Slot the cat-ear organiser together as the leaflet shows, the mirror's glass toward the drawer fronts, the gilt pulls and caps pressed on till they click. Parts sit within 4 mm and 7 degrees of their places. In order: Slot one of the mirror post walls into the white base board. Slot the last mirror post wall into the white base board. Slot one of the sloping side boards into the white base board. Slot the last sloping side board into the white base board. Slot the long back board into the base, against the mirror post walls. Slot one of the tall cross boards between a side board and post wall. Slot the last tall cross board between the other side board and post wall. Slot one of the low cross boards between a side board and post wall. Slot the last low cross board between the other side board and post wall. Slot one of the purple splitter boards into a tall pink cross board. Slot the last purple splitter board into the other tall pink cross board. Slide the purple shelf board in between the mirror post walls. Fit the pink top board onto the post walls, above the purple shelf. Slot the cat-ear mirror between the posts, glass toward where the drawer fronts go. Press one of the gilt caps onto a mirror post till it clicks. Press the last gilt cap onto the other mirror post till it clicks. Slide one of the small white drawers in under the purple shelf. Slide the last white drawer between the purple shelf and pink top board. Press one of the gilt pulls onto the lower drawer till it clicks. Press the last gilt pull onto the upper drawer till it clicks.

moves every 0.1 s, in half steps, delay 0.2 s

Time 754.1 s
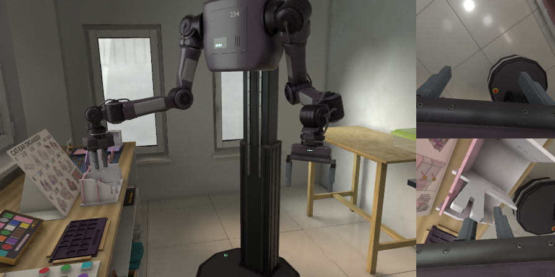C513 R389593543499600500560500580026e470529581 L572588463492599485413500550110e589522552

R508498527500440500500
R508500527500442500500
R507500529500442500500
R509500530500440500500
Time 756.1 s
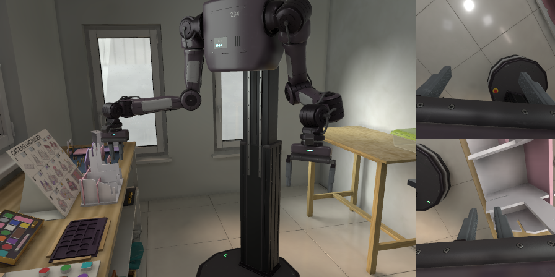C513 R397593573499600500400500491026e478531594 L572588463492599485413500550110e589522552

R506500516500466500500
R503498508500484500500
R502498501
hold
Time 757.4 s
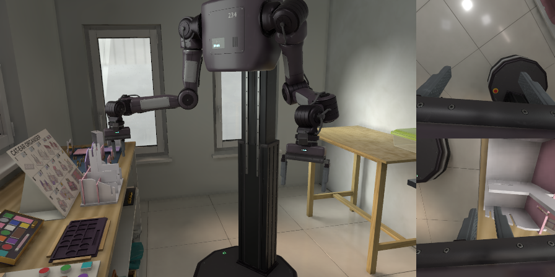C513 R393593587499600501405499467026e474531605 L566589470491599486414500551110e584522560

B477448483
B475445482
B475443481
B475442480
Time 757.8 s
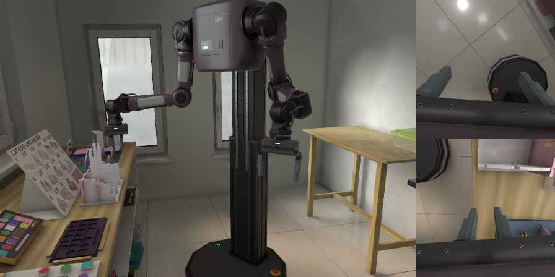C513 R383593617499600500404500472026e465531630 L550589492491599486417500556110e573522579

B475443481
B476445482
B478449483
B480455485
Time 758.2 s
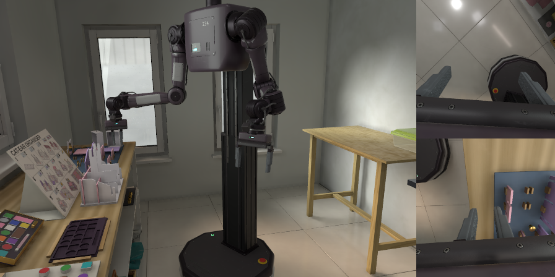C513 R374594651500600500402500478026e456531659 L533588516490599486420500560110e561522602

B483463488
B488471491
B492480493
B495489496
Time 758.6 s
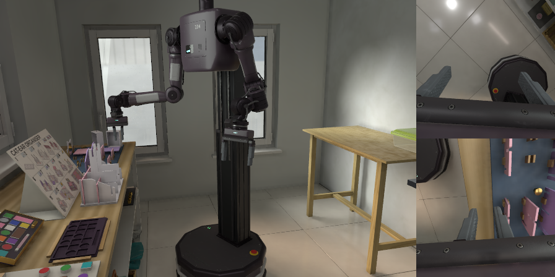C513 R369593674500600500402500482026e452531679 L523588534489599486423500563110e554523617

hold
hold
hold
hold
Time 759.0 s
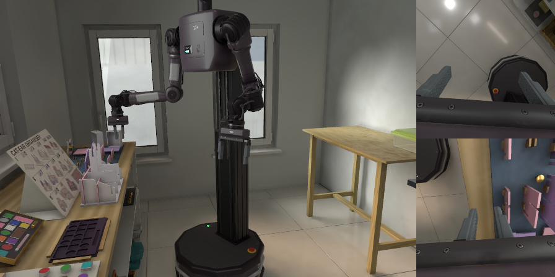C513 R369593678500600500402500482026e451531683 L521589536489599487423500564110e553523620

hold
R482506506
R459510509
R435514513
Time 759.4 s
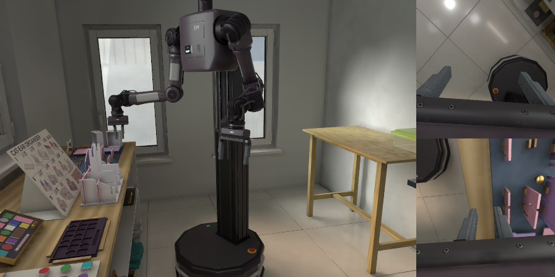C513 R367594678499600500402500482026e449531684 L521588536489599487423500564110e553522620

R422518516
R417520519
R421518520
R441512517
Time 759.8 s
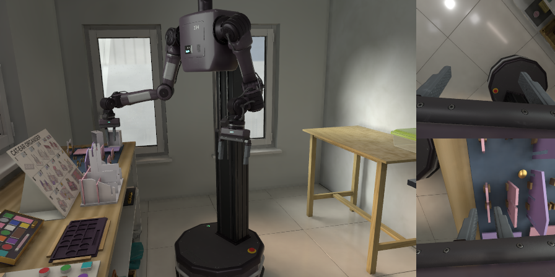C513 R351598681500600500402500482026e433526690 L521588536489599487423500564110e553522620

R460506511
R478502505 L504500499
R489500504
hold
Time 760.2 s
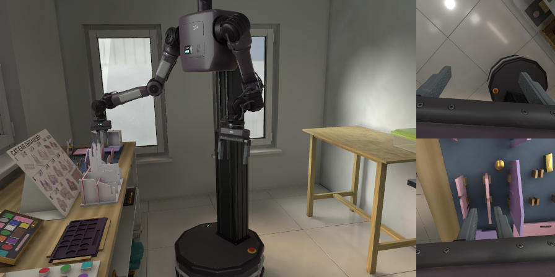C513 R340601684500600500402500482026e422520692 L521588536489599487423500564110e553522620

R500498500
hold
hold
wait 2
R502498499
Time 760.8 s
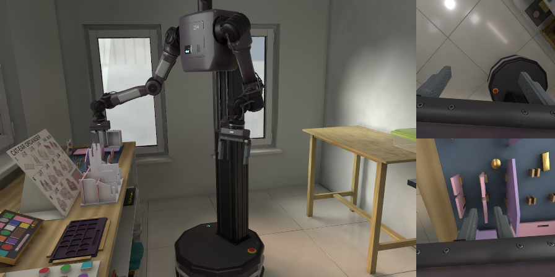C513 R340601684499600500402500482026e422520693 L521588536489599487423500564110e553522620

R503498497
hold
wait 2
R504510501
R504524501
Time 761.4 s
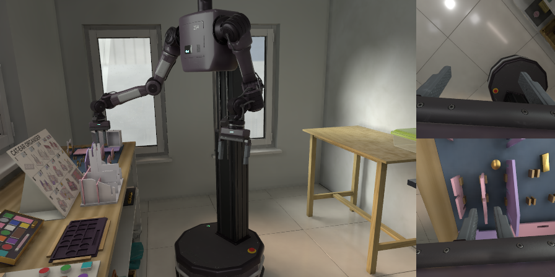C513 R340601684500600500402500482026e421520692 L521588536489599487423500564110e553522620

R504530501
R502530500
R502528499
R502522499
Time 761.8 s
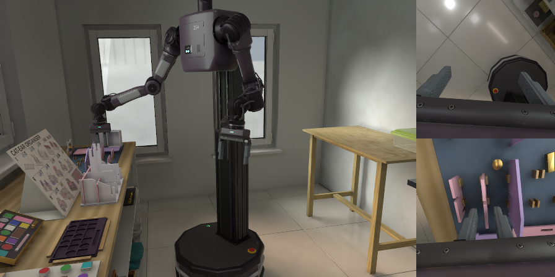C513 R340607684500600500402500482026e420519693 L521588536489599487423500564110e553522620

R502512499
R502502500
hold
R502498500500500500474
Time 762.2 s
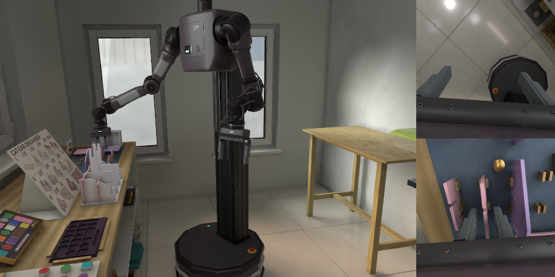C513 R340611684500600500402500482026e418518692 L521588536489599487423500564110e553522620

hold
hold
hold
hold
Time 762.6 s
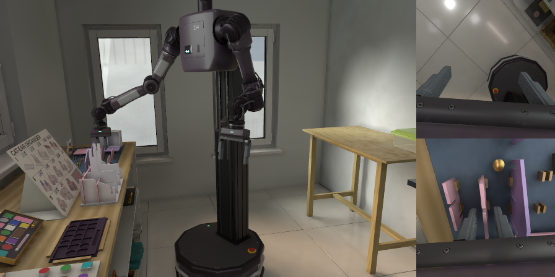C513 R340611684500600500402500482026e418518692 L521588536489599487423500564110e553522620

hold
hold
hold
R504494499
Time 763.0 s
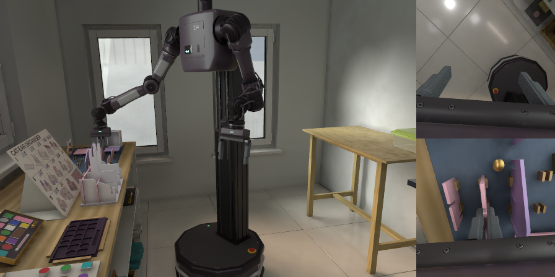C513 R340611684500600500402500482004e418518692 L521588536489599487423500564110e553522620

R502480499
R502464500
R504454501
R504452499
R502470499
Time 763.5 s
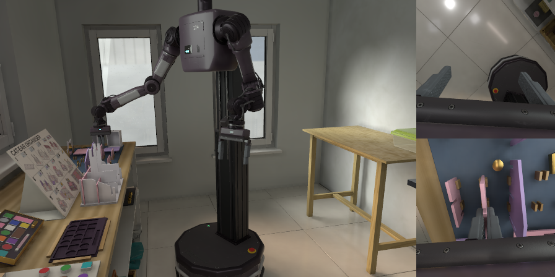C513 R340606684500600500402500482004e421519693 L521588536489599487423500564110e553522620

R502490500
hold
hold
hold
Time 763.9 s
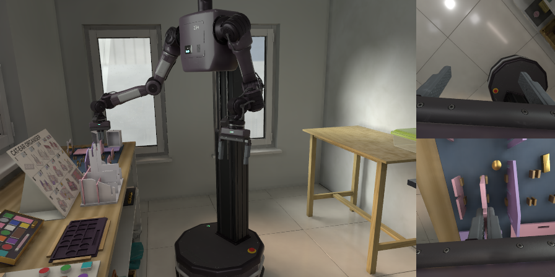C513 R340601684500600500402500482004e421520693 L521588536489599487423500564110e553522620

hold
R502476499
R503454497
R506432493
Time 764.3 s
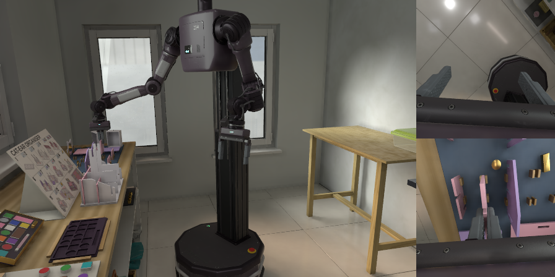C513 R340599684500600500402500482004e422520692 L521588536489599487423500564110e553522620

R510420484e513514456
R518434457
R530462425
R536484410
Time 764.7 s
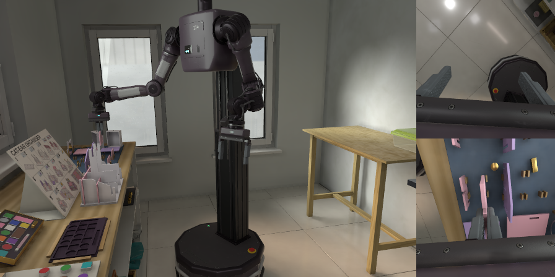C513 R342585679499600500402499482004e425523684 L521588536489599487423500564110e553522620

R539496406
R539500406
R539502406
R539502406
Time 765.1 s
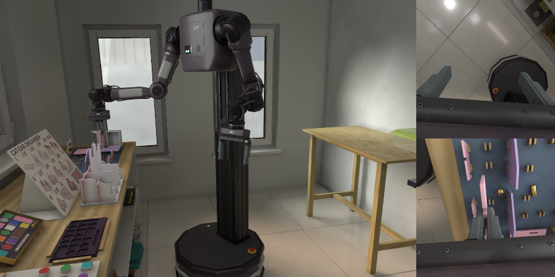C513 R349583659500600500402500482004e432526675 L521588536489599487423500564110e553522620

R539502406
R539502406
R539502406
R536502408
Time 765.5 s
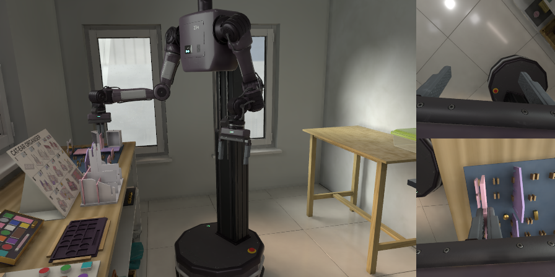C513 R357584638500600501402500482004e436527670 L521588536489599487423500564110e553522620

R536502408
R538502408
R539502406
R536502408
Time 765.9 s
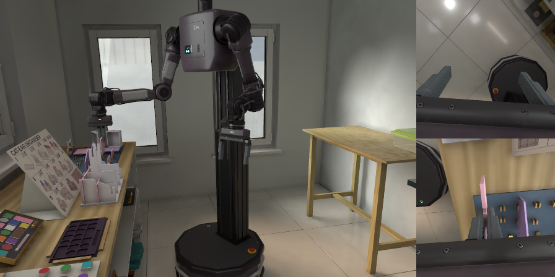C513 R365585617500600501402500482004e436527666 L521588536489599487423500564110e553522620

R536502410
R535500412
R533500420
R525502438
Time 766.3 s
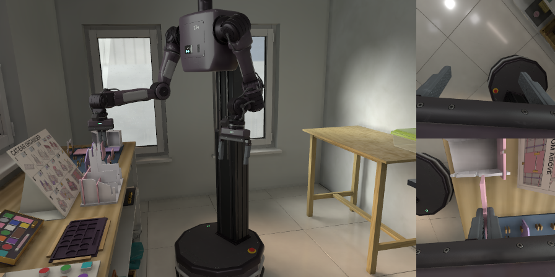C513 R373586597500600500402500482004e434525659 L521588536489599487423500564110e553522620

R516500461
R511498478
R507498487
hold
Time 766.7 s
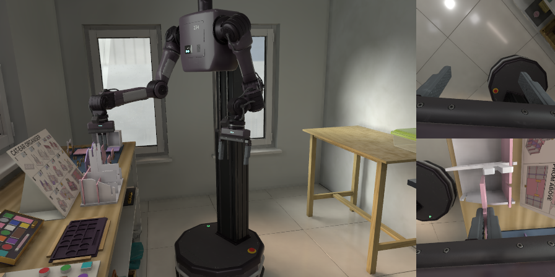C513 R377586587500600500402500482004e432522655 L521589536489599487423500564110e553522621

R502498500
hold
hold
hold
hold
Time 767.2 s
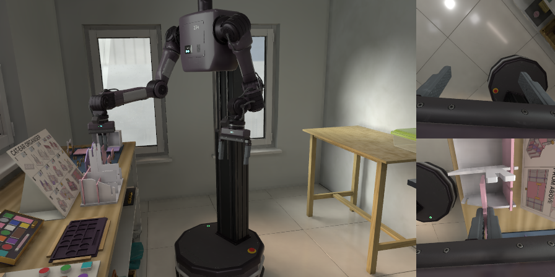C513 R377586586500600500402500482004e432522654 L521589536489599487423500564110e553522621

R499498504
R499500504
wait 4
R501502496
R501504494
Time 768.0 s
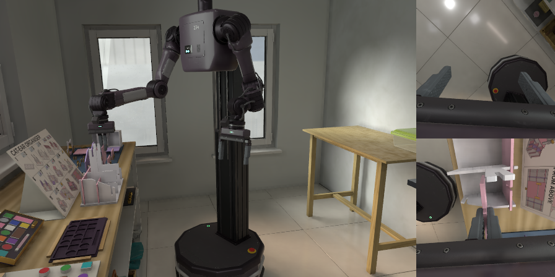C513 R377586586500600500402500482004e432522654 L521589536489599487423500564110e553522621

R503506497
R502506500
R501504502
R501504502
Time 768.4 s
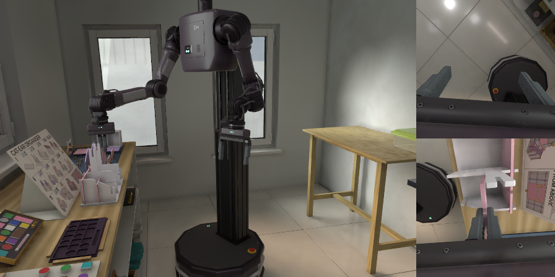C513 R377588585500600500402500482004e431522654 L521589536489599487423500564110e553522621

R501506502
R501504502
R501506502
R501508502
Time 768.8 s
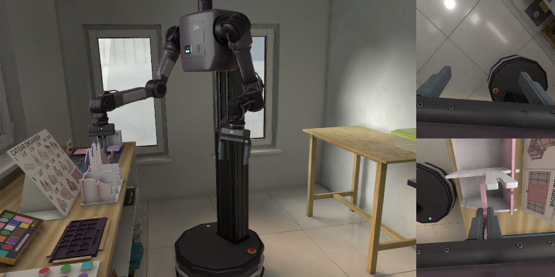C513 R377589585500600500402500482004e431522654 L521588536489599487423500564110e553522621

R500508502
R500508502
R501508502
R501508502
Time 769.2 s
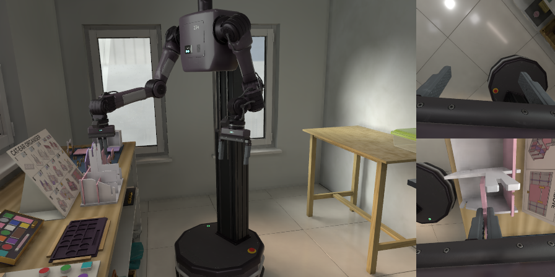C513 R377591585500600500402500482004e430521654 L521589536489599487423500564110e553522621

R501508502
R501508502
R500508502
R500508502
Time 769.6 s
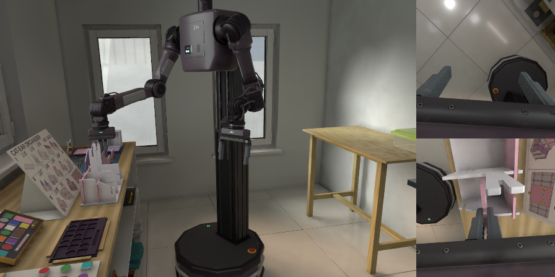C513 R377593585500600500402500482004e430521654 L521589536489599487423500564110e553522621

R501508502
R501508502
R501510502
R502508500
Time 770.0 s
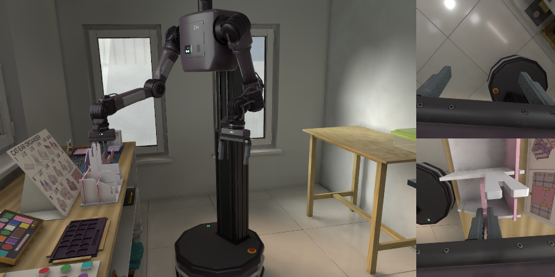C513 R377596585500600500402500482004e429521654 L521589536489599487423500564110e553522621

R501506502
R501504502
hold
hold
